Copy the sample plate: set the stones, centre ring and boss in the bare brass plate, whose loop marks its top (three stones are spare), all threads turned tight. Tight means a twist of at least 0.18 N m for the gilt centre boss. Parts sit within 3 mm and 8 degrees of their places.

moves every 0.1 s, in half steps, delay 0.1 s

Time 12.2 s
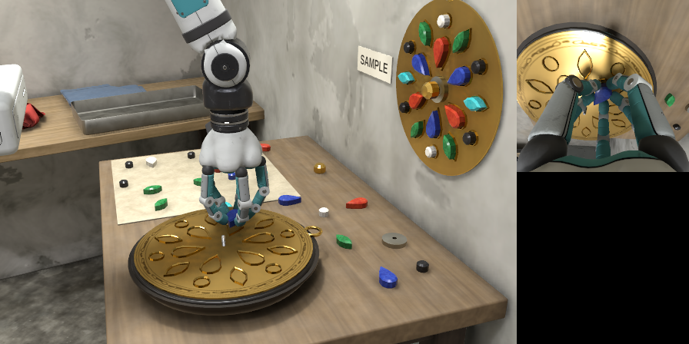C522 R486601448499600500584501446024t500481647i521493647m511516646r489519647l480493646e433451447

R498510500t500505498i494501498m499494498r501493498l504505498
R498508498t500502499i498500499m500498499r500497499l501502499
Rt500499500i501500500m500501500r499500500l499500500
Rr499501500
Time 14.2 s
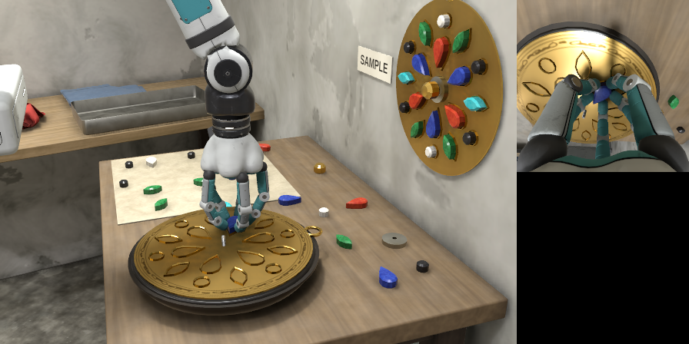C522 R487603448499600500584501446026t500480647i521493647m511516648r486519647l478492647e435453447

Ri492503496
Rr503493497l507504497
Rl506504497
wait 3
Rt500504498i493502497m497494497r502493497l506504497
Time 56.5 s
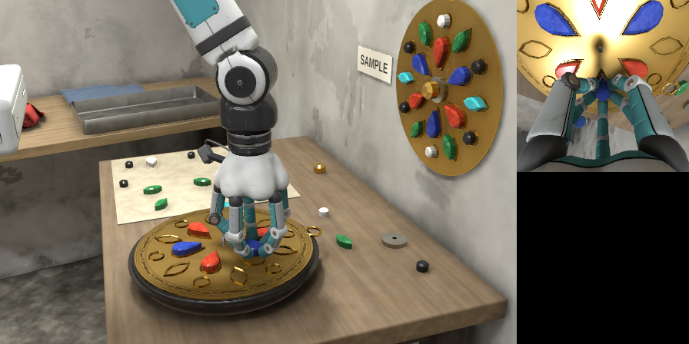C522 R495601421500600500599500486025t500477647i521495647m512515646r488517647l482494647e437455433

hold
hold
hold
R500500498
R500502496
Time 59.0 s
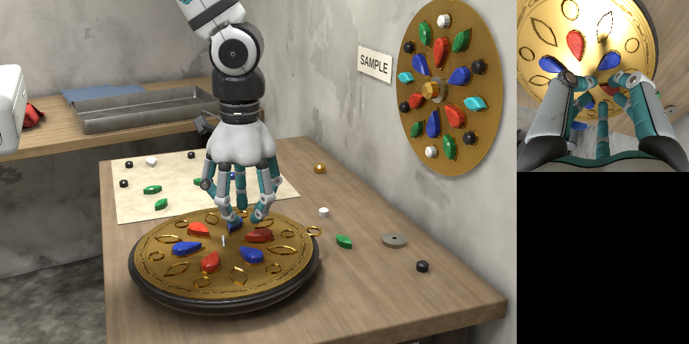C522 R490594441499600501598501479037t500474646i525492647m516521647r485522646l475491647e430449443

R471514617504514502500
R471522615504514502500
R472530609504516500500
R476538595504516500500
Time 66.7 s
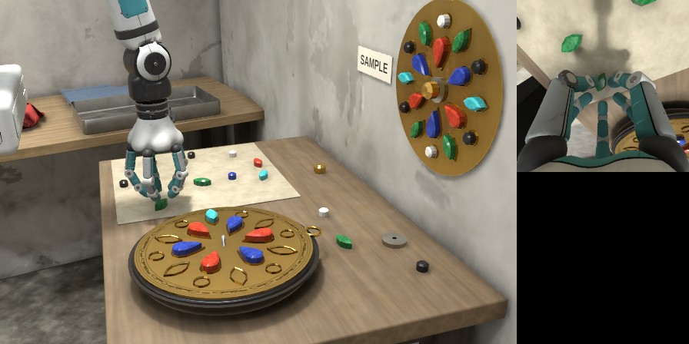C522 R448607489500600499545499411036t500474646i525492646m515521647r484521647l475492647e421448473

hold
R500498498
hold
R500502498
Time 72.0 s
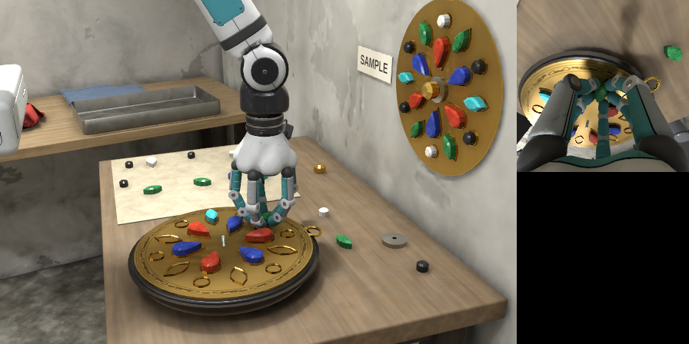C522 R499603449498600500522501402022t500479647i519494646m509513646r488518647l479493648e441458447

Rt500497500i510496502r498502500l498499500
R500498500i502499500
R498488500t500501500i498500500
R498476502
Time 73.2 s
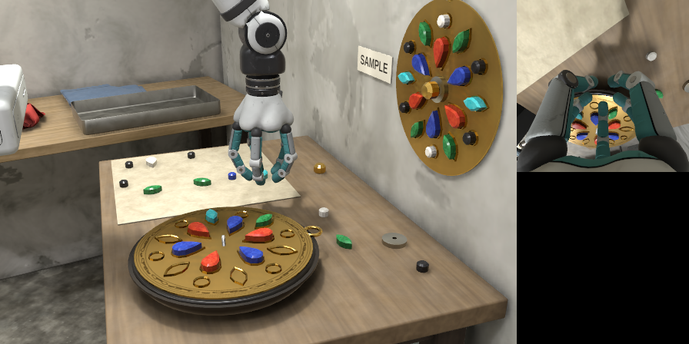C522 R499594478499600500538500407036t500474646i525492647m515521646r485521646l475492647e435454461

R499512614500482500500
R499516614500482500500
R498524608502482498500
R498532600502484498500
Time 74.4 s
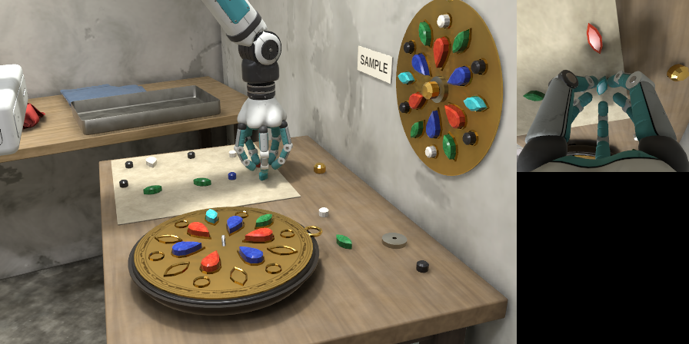C522 R499608524500600500562500422036t500474646i525492647m515521646r485521646l475492647e439471486

hold
hold
hold
R498496496
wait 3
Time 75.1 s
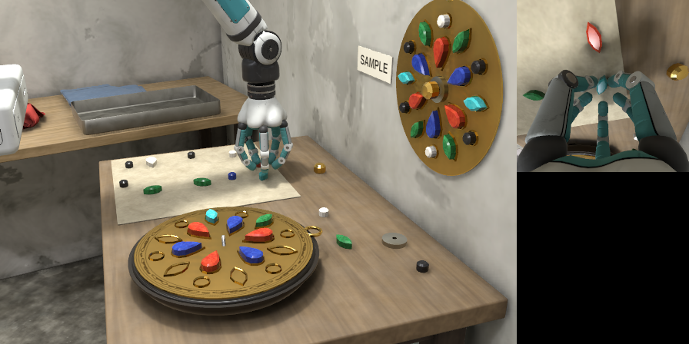C522 R499608524500600500562500422036t500474646i525492647m515521646r485521646l475492647e439471486

R500512498
R500524498
R500526498
R498518498t500501500i498501500m500499500r501499500l503501499
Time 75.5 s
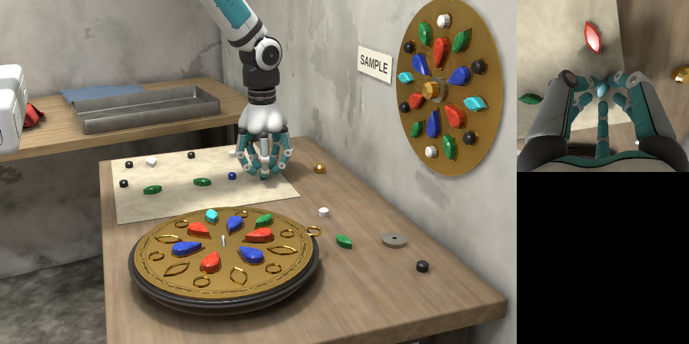C522 R499612524500600500562500422036t500474646i525492647m515521646r485521646l475492647e441473487

R498510496t500504500i495502500m498496500r502496500l506502499
Rt500504500
Rt500504500i495502500m497497500r503496500l505502500
Rt500504500i495502500m497497500r503496500l504502500
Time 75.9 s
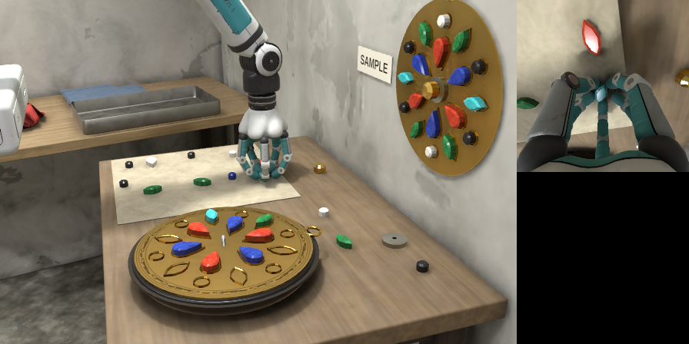C522 R499614524501600500562500422030t500477646i522493647m514518646r486519647l479493646e441475487

Rt500504500i495502500m497497500r503496500l504502500
R498500498t500505500i499500499m497496500r500499500l500500499
R498498498t500499500m497496500l499500500
R498490498m497496500
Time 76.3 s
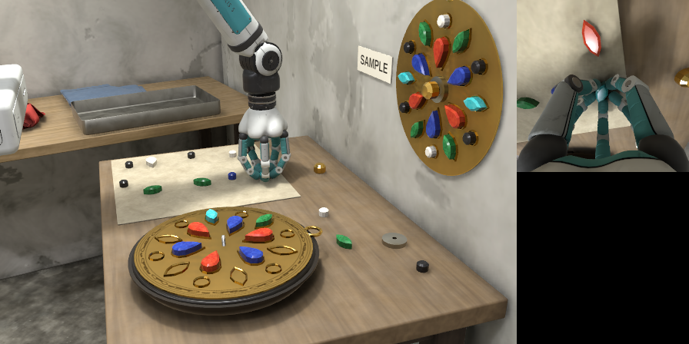C522 R499614524501600500562500422023t500481647i520494647m510514647r488517648l481494647e441475487

R498476494m497496500
R497464476500498500500m497496500
R495458452500494500500m498497500
R492458424500488500500t500505498i495502498m497496497r504495497l506502497
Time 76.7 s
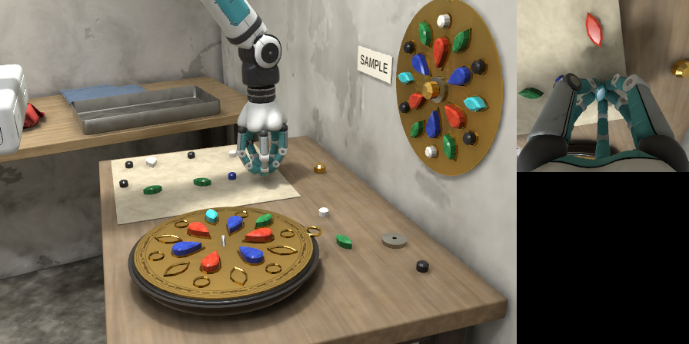C522 R499608520500600500563500422022t500478647i520493647m508511648r488517647l480493647e440471485

R490462400500486502500t500507497i493503497m496494495r506493496l509503496
R491470388500486502500i493502497r505493496
R491474384500484500500r503494497
R489478386500484500500
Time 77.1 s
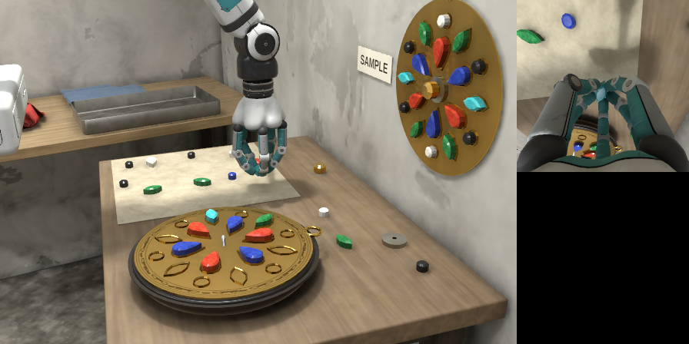C522 R497601498500600500571500430018t500480647i518495646m507510646r490516646l482494647e437461474

R487480386500486500500t500505498r502494498
R489482384498486500500
R489484384498484500500
R489488384498484500500
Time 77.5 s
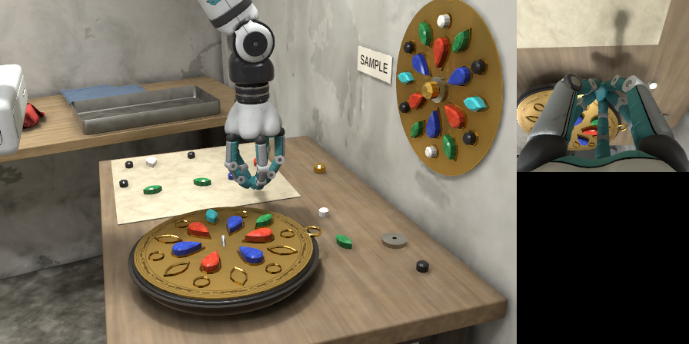C522 R495597473500600501579500439018t500480647i518495646m507510646r490515647l482493647e435454460

R489490384498484500500
R489492384500484500500i494500497r501494497l507504496
R489494384500486502500
R489496384498486502500
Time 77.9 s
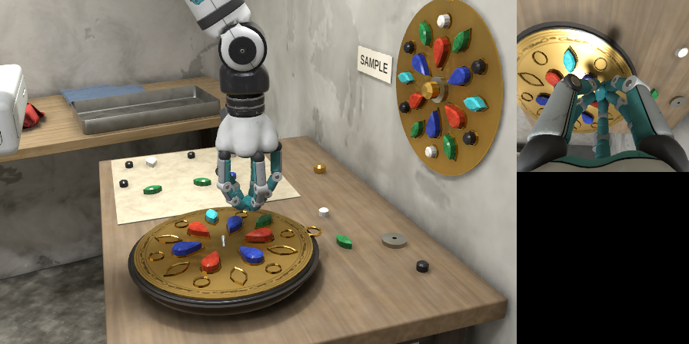C522 R493595447500600501586500449018t500480647i518495646m507510646r490515646l482494647e432450447

R489500384498484500500
R489506388498484500500
R490512396498486500500
R492518414498488500500
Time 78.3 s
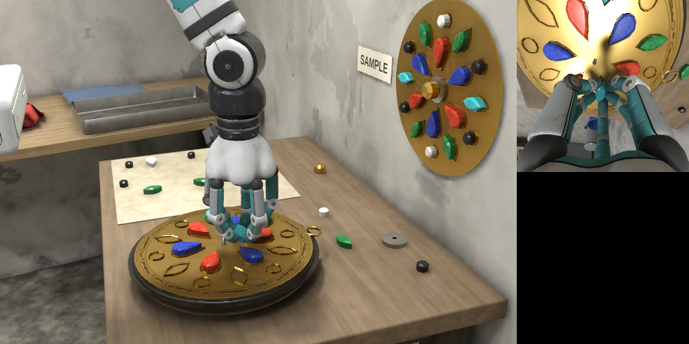C522 R491596422500600501591501459018t500480647i518495646m507510646r489515646l482494647e432451435

R493524438498490500500i494499498m497495497
R495522466498492500500
R496516486
R498508496500498498500
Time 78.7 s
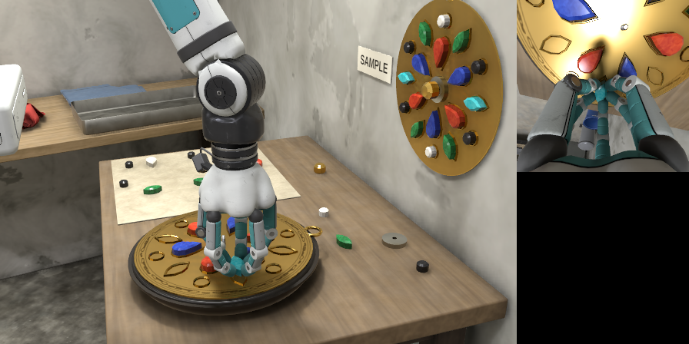C522 R490601410499600501594501466018t500480647i518494646m507510646r490515646l482494647e434455427

hold
R498498500498500500500
hold
R498498502500500500500
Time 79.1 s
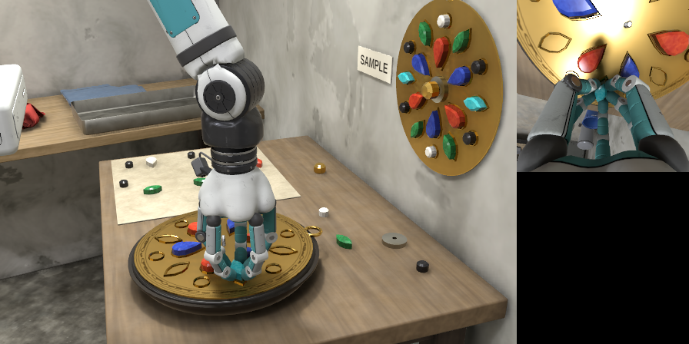C522 R490602409500600500594500467018t500479647i518494646m507510646r490515646l482494647e435455427

Rt500506497r500495498l507505496
hold
hold
hold
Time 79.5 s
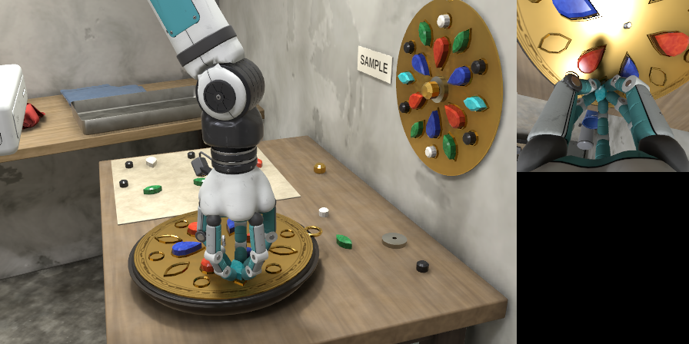C522 R490602410500600500594500467018t500480647i518494646m507510646r489515646l481494647e435455427

hold
R498500502
hold
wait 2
R500498500496502500500
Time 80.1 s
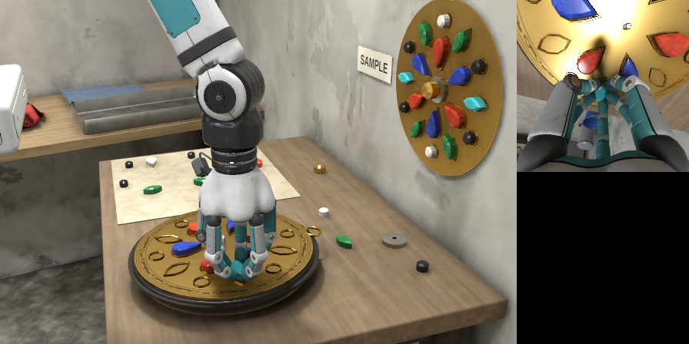C522 R490602410500600500594500467018t500480647i518494646m507510646r489515646l481494647e435455427

R500500502494506500500
R500502502496504500500
R498502500t500504498i495499498m498496498r500495499l505503498
R498502498t500501499i498500499m499499499r500498499l502501499
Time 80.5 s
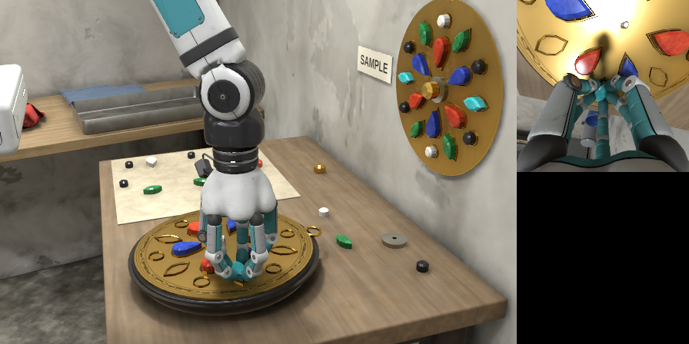C522 R490603410500600497593499464019t500480647i518494646m507510646r489515646l481494647e436456428

R498502500t500499500i501500500m500501500r500501500l499500500
hold
R498500500t500499500m501501500r499501500
Ri502499501l499500500
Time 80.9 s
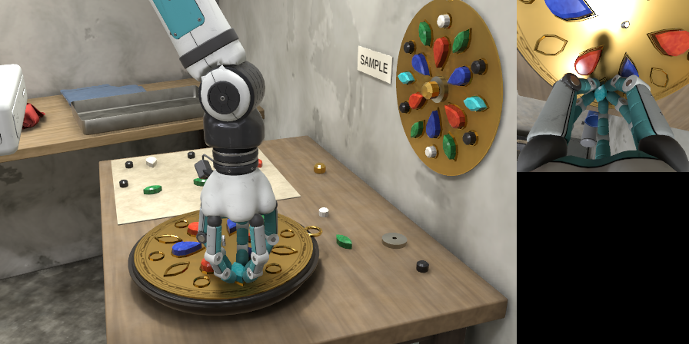C522 R490603410500600497593499464021t500478647i518494646m508512647r489517647l480493647e436456428

Rt500497500i505498501m502502500r498502500l497499500
Rt500495500i508497501m505506500r496504500l495498499
Ri510497501m506508500
Rt500499500i505498501m506507500l498499500
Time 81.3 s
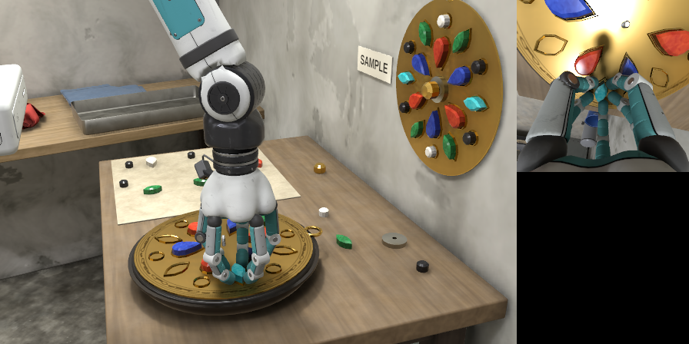C522 R490603410500600497593499464029t500474647i523493646m511515646r486519647l476492647e436456428

Ri501500500r499501500
hold
R498490500i499501500
R498478500i499500500m500501500
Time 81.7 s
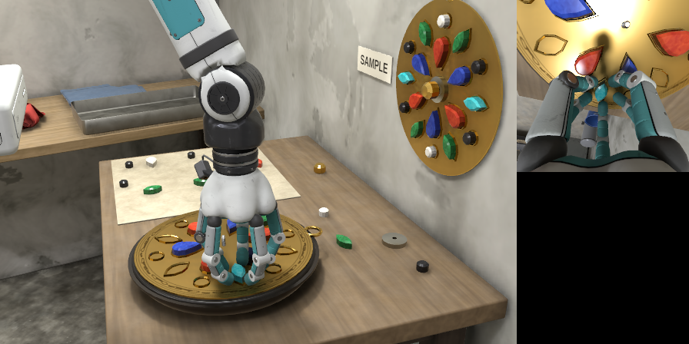C522 R490603410500600497593499464036t500474647i526492646m515520646r485521647l475492647e436456428

R510462510500498500500
R525452525500494500500
R551450547500490500500
R573454566502486500500
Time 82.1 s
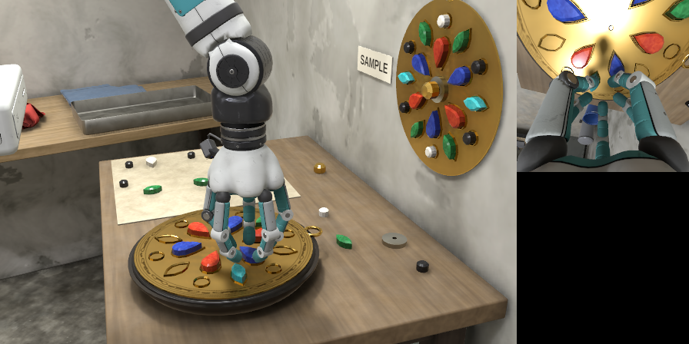C522 R494595414500600497595499467036t500474647i525492646m515521646r485521647l475492647e433453431

R586466578502484500500
R590480582502484500500
R590496582502484500500
R590512582502484500500
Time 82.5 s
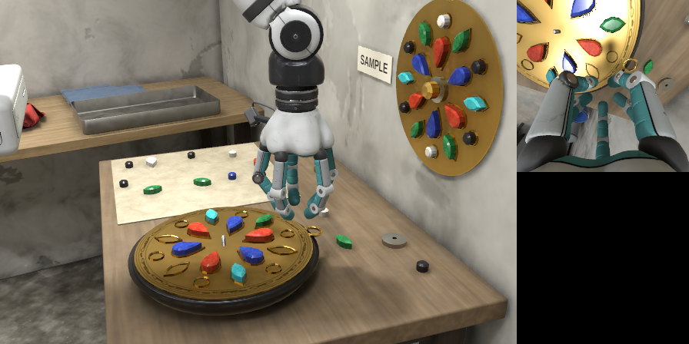C522 R511589429500600498597500477036t500474647i525492646m515521646r485521647l475492647e438456439

R580536574502484498500
R569560564502484498500
R549568543502486498500
R525568523502488498500
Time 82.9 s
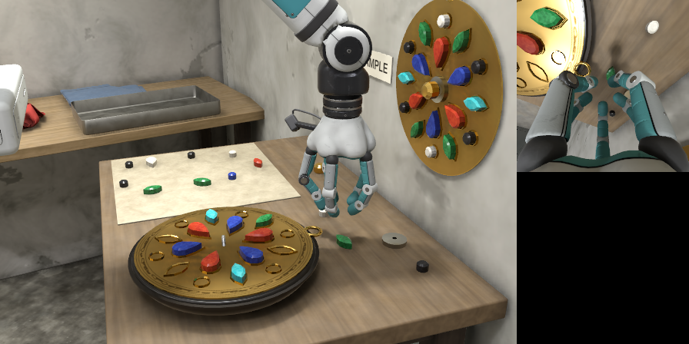C522 R531598448499600499600501491036t500474647i525492646m515521646r485521647l475492647e450470446

R508552508502492498500
R502532502502496498500
R498514500
R498504498500498498500
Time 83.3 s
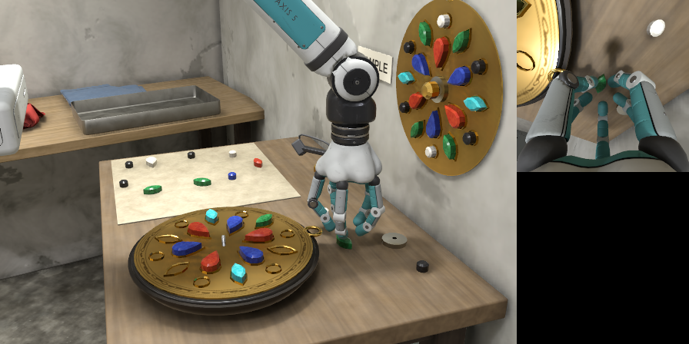C522 R534609450500600500600500496036t500474647i525492646m515521646r485521647l475492647e456479448

hold
hold
R498512500500502500500
R498524500
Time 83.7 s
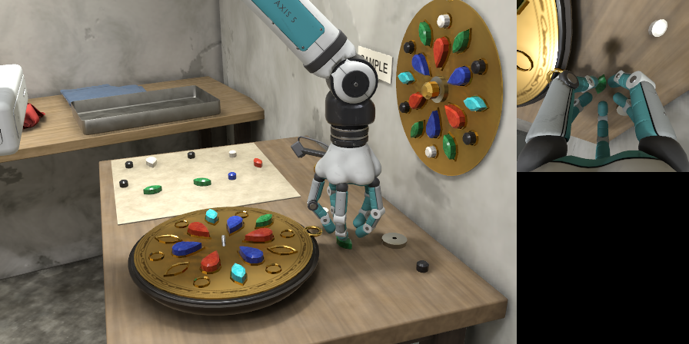C522 R534609450500600500600500497036t500474647i525492646m515521646r485521647l475492647e456479448

R498524500
R498518500t500502500i499501500m499499500r501499500l502501500
R498510500t500506500i496502500m497496500r503496500l505502500
R498502498l505502500
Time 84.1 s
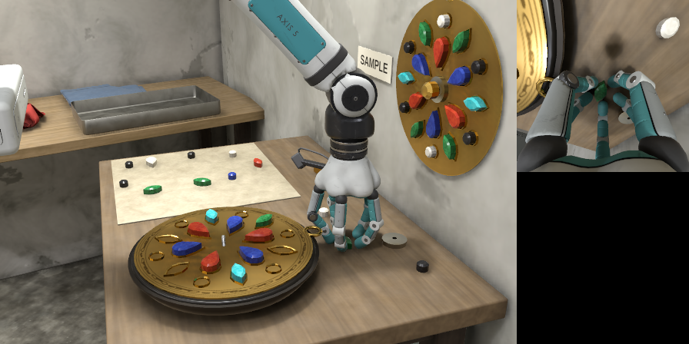C522 R533615450500600500600500496034t500475647i525492646m515521646r485521647l476492647e458483448

Rt500506500i495501500m497496500r503496500l505502500
R498500500t500506500i495501500m497496500r503496500l506502500
Rt500506500i495501500m497496500r503496500l506502500
R500500500t500500499i500500499m497496500r500499499l501500499
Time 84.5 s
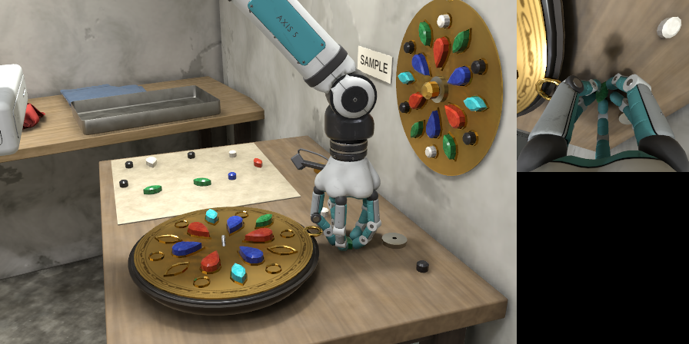C522 R533615450500600500600500496023t500482648i520494647m511516647r488517647l481494648e458483448

R500500500i500499499m497496500
R498492500m497496500
R498480500m497495500
R498464498t500502499i498501499m499498499r501498499l503501499
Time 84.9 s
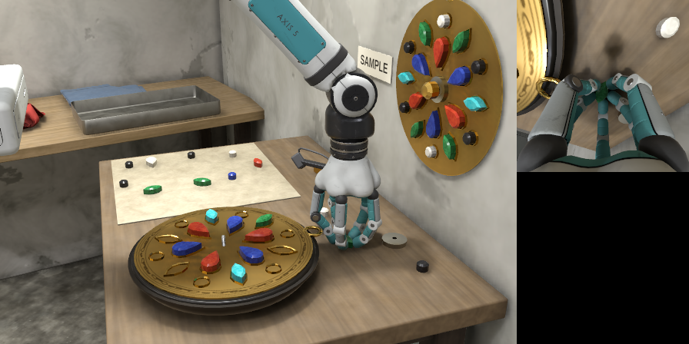C522 R534614450500600500600500496021t500480647i521493647m509512647r488517647l481493647e458483448

R494450496t500505498i493502497m496495496r504494497l507503497
R488434492t500506497m496495495l508504496
R480424486
R469426477t500505498
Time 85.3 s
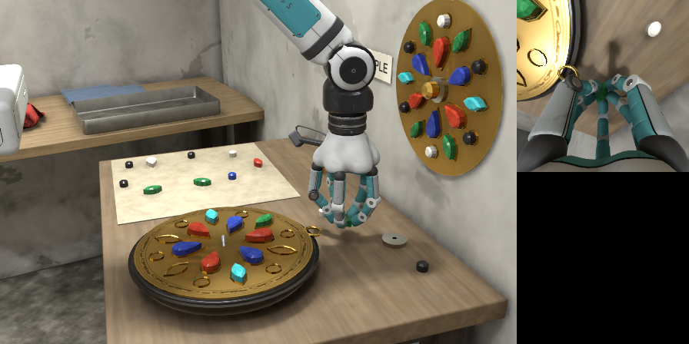C522 R533604449500600500600500496019t500481646i520494646m508511647r489516646l482493647e454475447

R457434467l507503497
R447450457
R439468453500498502500
R435490451500484502500
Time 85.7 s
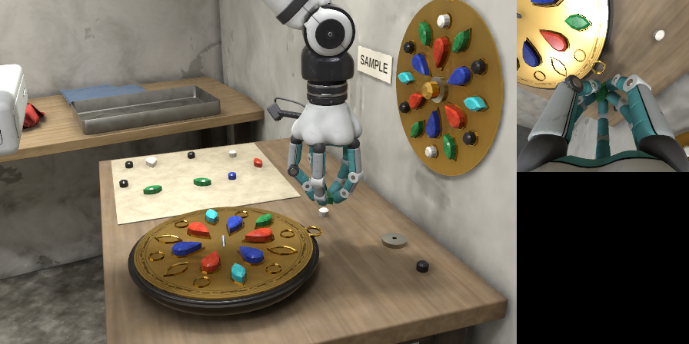C522 R524590442501600500600499496019t500482646i520494646m508511646r489516646l482494647e444462444

R435508451500464502500
R441530455500444502500
R451544463500430500500
R467548475500432500500
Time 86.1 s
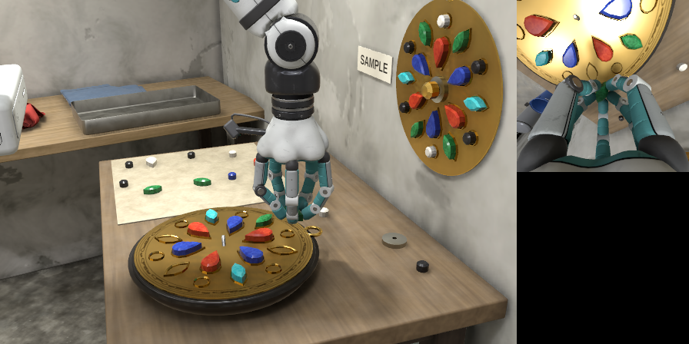C522 R509593430500600500596500529019t500482646i520494646m508511646r489516646l482494647e439456439

R482542486500444500500
R492530496500460500500
R496518498500476500500
R496506500500490500500
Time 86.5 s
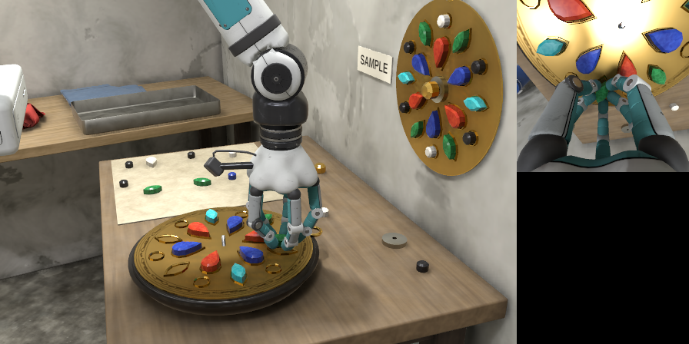C522 R506601427500600501578500563019t500482646i520494646m508511646r489516646l482494647e441459436

hold
R498498500
hold
R500498500500498500500
R498498498500494500500i494500498r502494498l507503496
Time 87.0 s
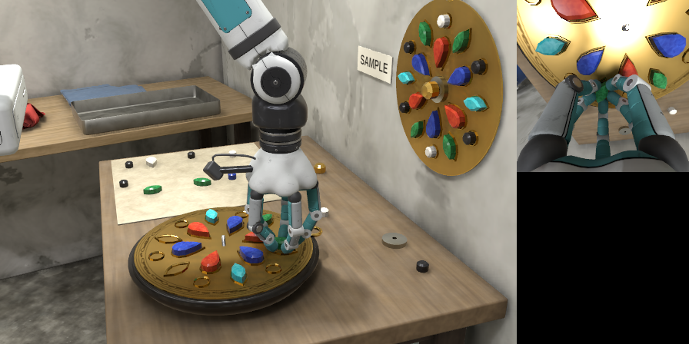C522 R506602427500600501576500565019t500482646i520494646m508511646r489516646l482494647e442460436

R496502498500492498500
R496504500
R498504500t500504498i496500498m497497498r501496498l505503497
R500504500t500501499i499500499m499499499r501499499l502501499
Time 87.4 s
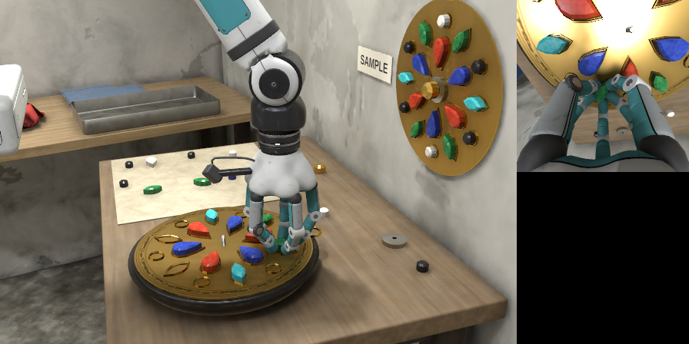C522 R505603427500600501573499568019t500482647i519494646m508511646r489516646l482494646e442460436

Rt500499500i501500500m500501500r500501500l499500500
Rm500501500r499501501
Ri501500500m500501500r499502501l499500500
Rt500499500m501501500r498502501l499500500
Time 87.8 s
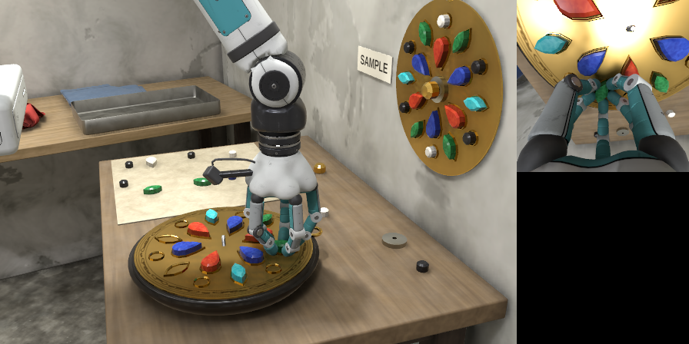C522 R506603427501600501573499568020t500480647i521494646m509512646r489516646l481493647e442461436

Rt500497500i503499500m502502500r497504501l497499500
Rt500494500i505498500m505506500r494507501l494499500
Rm506508500r493508501l495499500
Ri502498500r496505501
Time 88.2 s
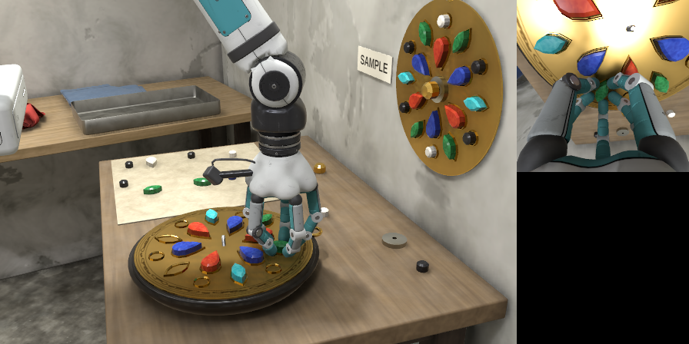C522 R506603427501600501573499568024t500478647i523494646m510514646r488517646l479492647e442461436

Ri500499500r499500500l499500500
R498490500i499500500r501498500
R498478500
R492464512500498500500r501499500
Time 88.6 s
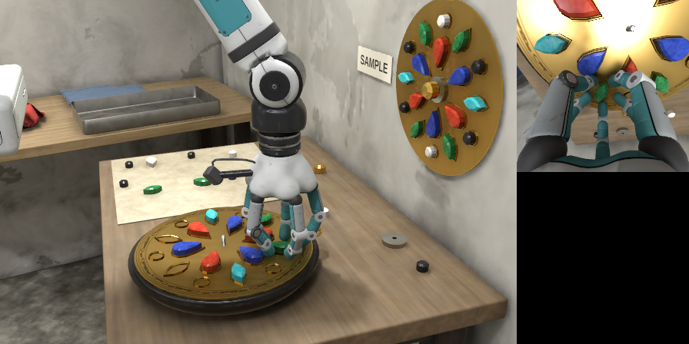C522 R506603427500600501573499568037t500474647i526492647m515521646r483523647l475492647e442460436

R483454532
R471458563
R458470595
R449484613
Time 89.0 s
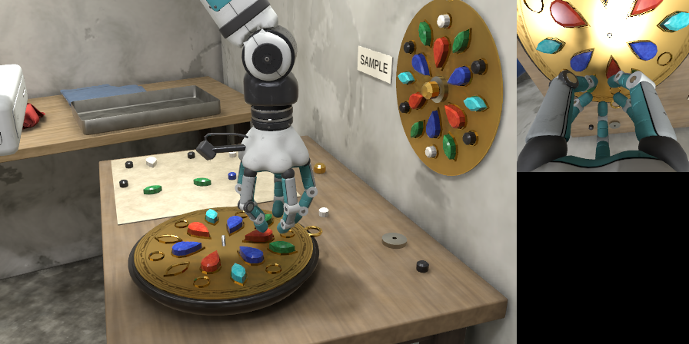C522 R502594435501600501573499568037t500474647i525492646m515521646r484521647l475492647e436454440

R447496619500498500500
R447504619
R445508617
R445512615502498502500
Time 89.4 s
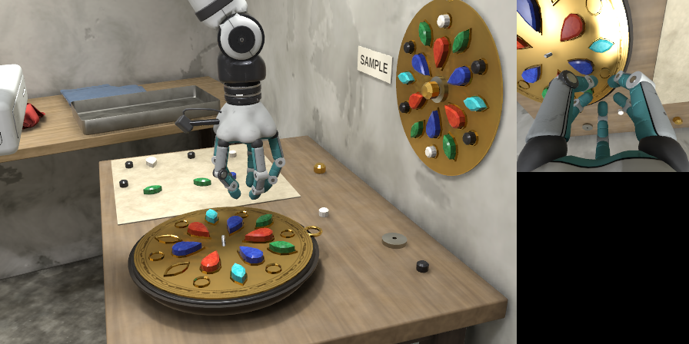C522 R492593457501600500572500569037t500474647i525492646m516521646r484521647l475492647e430449453

R447516615
R449520615
R447524615502498500500
R449526613
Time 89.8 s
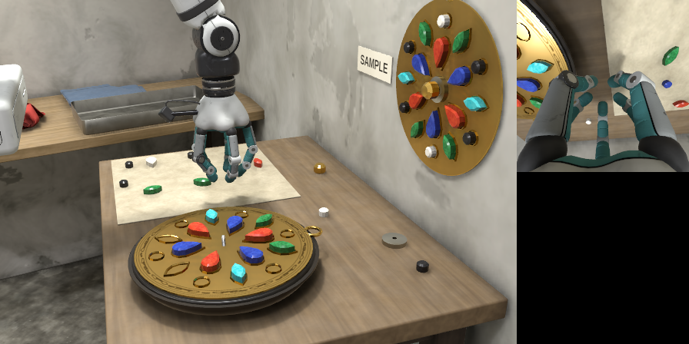C522 R479597487500600499572500570037t500474647i525492646m516521646r484521647l475492647e427449466

R452530607
R458530591
R468530571502498500500
R479526548
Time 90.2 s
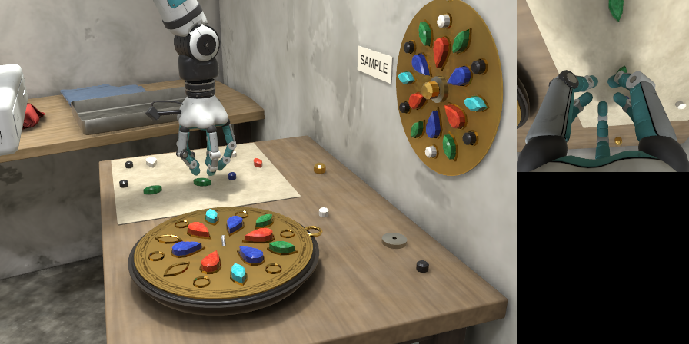C522 R468603510500600499571500570037t500474647i525492646m516521646r484521647l475492647e425453480

R487520524
R496512508
hold
hold
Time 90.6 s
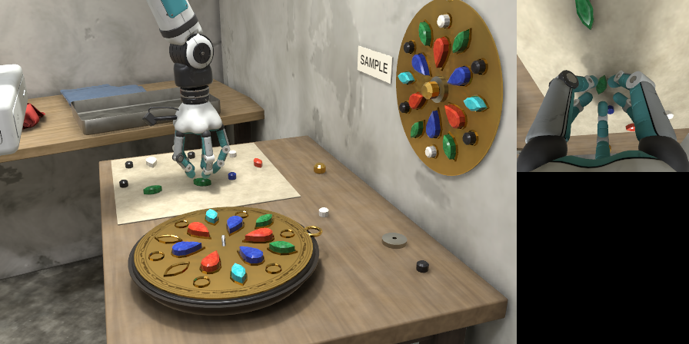C522 R465608517500600500571500571037t500474647i525492646m516521646r484521647l475492647e425457485

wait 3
R498498496
hold
R500498496
hold
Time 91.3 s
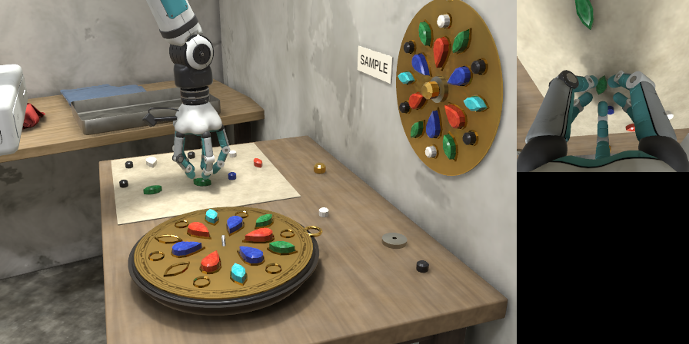C522 R465608517500600500570500571037t500474647i525492646m516521646r484521647l475492647e425457485

hold
R498512498
R498524498500502500500
R500524498
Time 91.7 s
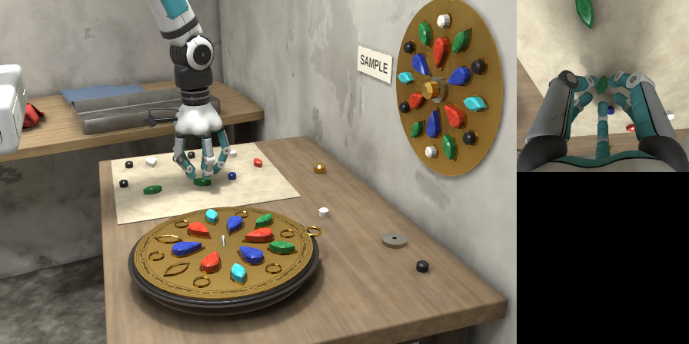C522 R465609517500600500571500571037t500474647i525492646m516521646r484521647l475492647e426458486

R500518498t500503500i499500500m499499500r501499500l502501500
R498510498t500506500i495501500m497496500r503496500l505502500
hold
R500500498t500506500i495502500m497496500r503496500l505502500
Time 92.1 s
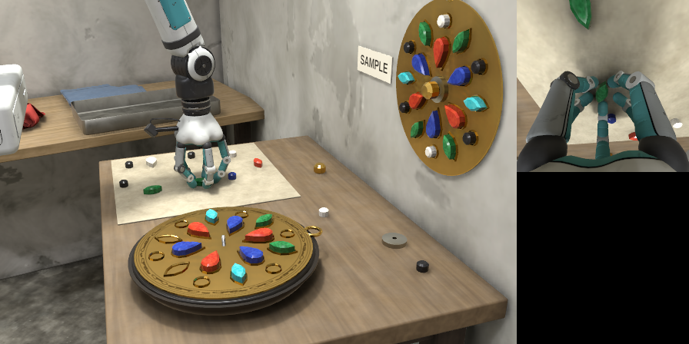C522 R465614517500600500571500570033t500476647i524492647m515520646r485520647l477492647e428461487

Rt500506500i495502500m497496500r503496500l505502500
Rt500506500i495502500m497496500r503496500l505502500
Rt500505499i500500499m497496500r500500499l501500499
R502500500t500502499i500500499m497496500
